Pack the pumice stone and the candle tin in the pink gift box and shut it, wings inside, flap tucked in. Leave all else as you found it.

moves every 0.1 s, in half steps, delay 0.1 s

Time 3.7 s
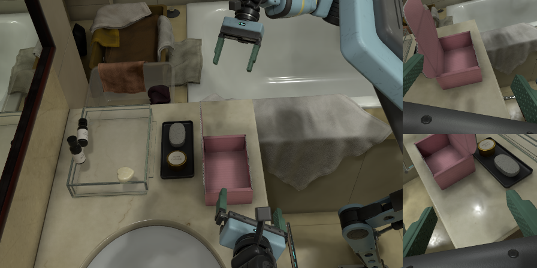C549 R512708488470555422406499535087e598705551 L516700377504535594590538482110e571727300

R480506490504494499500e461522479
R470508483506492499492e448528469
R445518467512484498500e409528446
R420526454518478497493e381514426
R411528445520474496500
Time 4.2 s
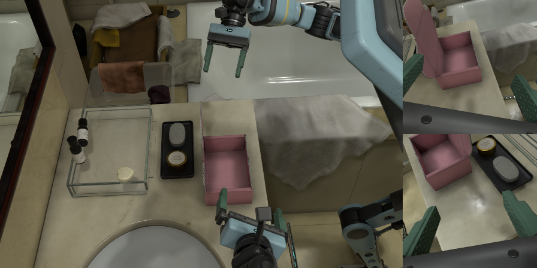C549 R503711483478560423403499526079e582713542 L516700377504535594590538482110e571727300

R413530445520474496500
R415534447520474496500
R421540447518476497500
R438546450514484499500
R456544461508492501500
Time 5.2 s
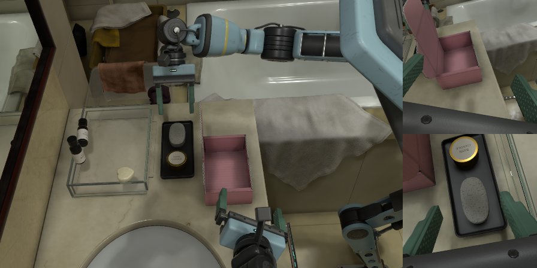C549 R474725462502576435400500497073e547704509 L516700377504535594591538482110e571727300

R496540478
R497548474
R500544476
R501536482
R500528488
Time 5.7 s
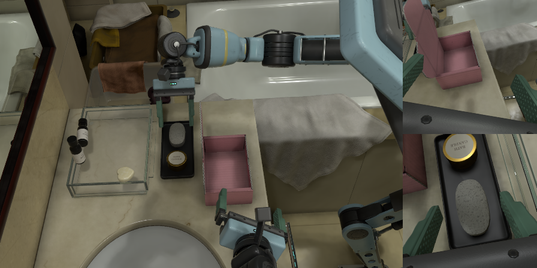C549 R474735457502576435400500497073e547709507 L516700376504535594591538482110e571727300

R501516494
hold
hold
R498498500502500500464
hold
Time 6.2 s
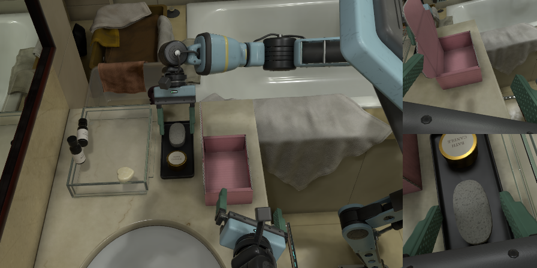C549 R474738455502576435400500497073e547711506 L516700376504535594591538482110e571727300

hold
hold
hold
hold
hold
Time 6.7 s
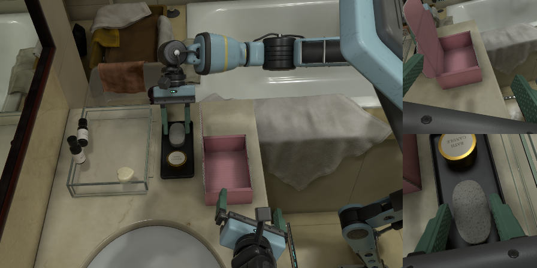C549 R474738455502577436400500497044e547710506 L516700376504535594591538482110e571727300

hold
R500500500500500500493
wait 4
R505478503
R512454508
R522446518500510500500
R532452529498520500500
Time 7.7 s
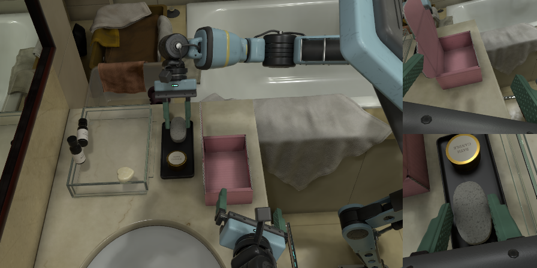C549 R475732457501577436400500498045e547709508 L516700376504535594591538482110e571727300

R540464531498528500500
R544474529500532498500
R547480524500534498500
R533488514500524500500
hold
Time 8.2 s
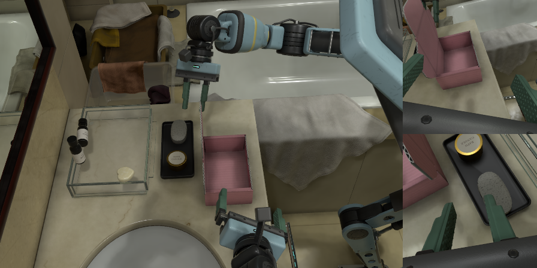C549 R487724464483577438404500526037e560713525 L516700376504535594591538482110e571727300

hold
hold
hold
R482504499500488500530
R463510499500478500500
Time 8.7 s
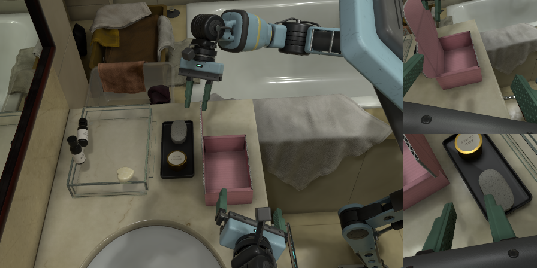C549 R487724465483577438404500527039e562713527 L516700377504535594591538482110e571727300

R458520494500474500500
R464528490500474500500
R471536485500476500500
R479540484500480500500
R485540484500488500500
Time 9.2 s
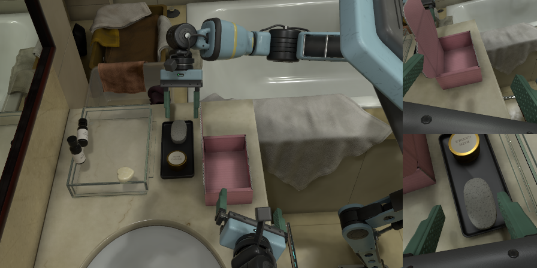C549 R477731462498576435400500503067e551710515 L516700376504535594591538482110e571727300

R489536484
R495530487
R500522490
R499512496
R500504498
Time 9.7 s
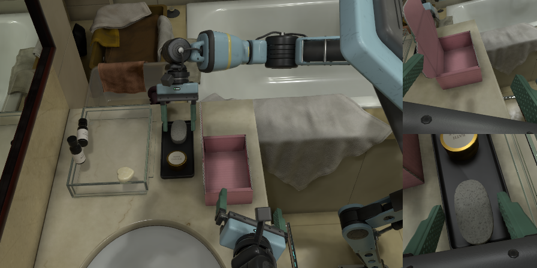C549 R475739458501576435400500499067e549712510 L516700376504535594591538482110e571727300

hold
R500500500500500500468
hold
hold
hold
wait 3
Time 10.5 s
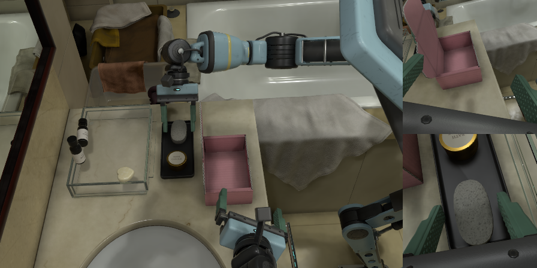C549 R475739458501576435400500499059e549712509 L516700376504535594591538482110e571727300

hold
hold
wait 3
R507476505
R516452509500502500500
R528444517500512500500
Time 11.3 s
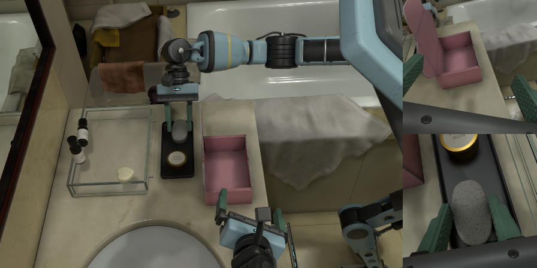C549 R476737458501576435400500499045e549711510 L516700376504535594591538482110e571727300

R539452523500522500500
R547462526500532500500
R551472521500536500500
R553478513500536500500
R556484504500536498500
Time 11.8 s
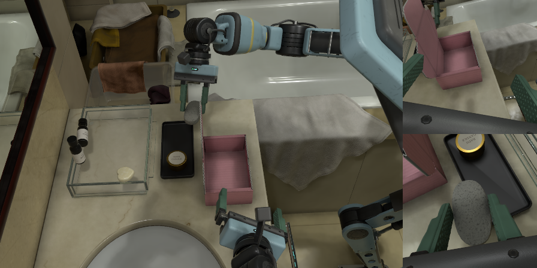C549 R486725464485577438403499523045e561713526 L516700377504535594591538482110e571727300

R556488494500536498500
R552488484498536500500
R548492471500536500500e528508517
R541494460500536500500
R531494449500536500500
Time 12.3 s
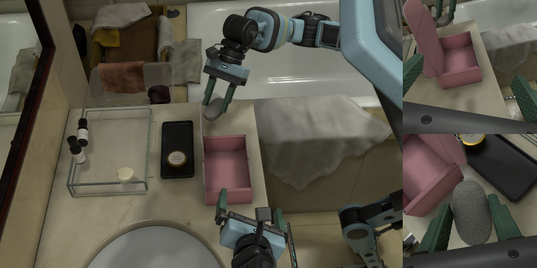C549 R501722462464576446416499555045e574714536 L516700377504535594591538482110e571727300

R523496447500538498500
R516496444500538498500
R511496441500536500500
R506496442500536500500
R502496443500538500500
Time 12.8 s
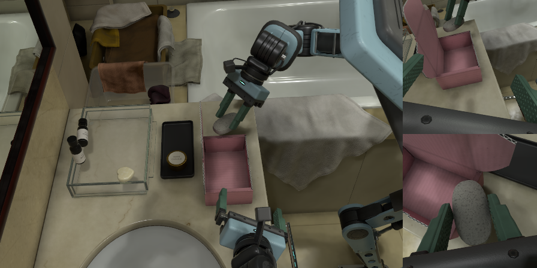C549 R507720447448576462440500580045e566717528 L516700377504535594591538482110e571727300

R499496441500538500500
R497496440500538500500e440490419
R495496440500538500500e442468427
R493498442500536500500e446456429
R491500439500534498500e450450430
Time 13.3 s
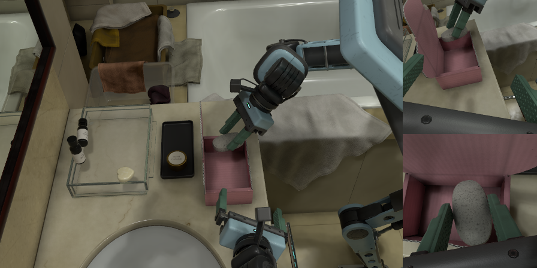C549 R507719431438576483473500596045e550716507 L516700377504535594591538482110e571727300

R490504437500528498500e459452430
R489514443500516500500e472462446
R489522453e484476466
R493516475e493488485
R499506492
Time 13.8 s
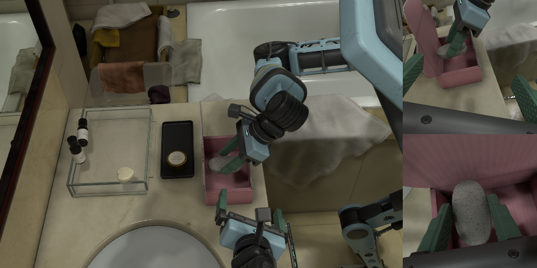C549 R504722415436576496493499600045e540705491 L516700376504535594591538482110e571727300

hold
hold
R502518500e501498506
R502538500e500492512
R502548500e501490514
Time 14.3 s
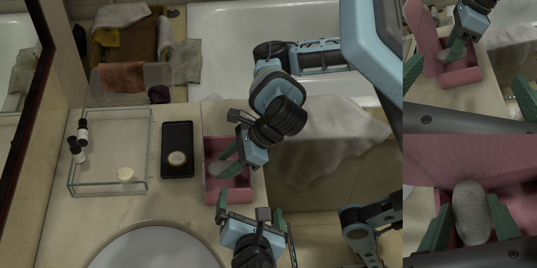C549 R504725414436577496493500600045e540704491 L516700376504535594591538482110e571727300

R502548500498500500500e502494512
R500544500e503504508
R500538500500500500500
R500530500
R500520500500500500510
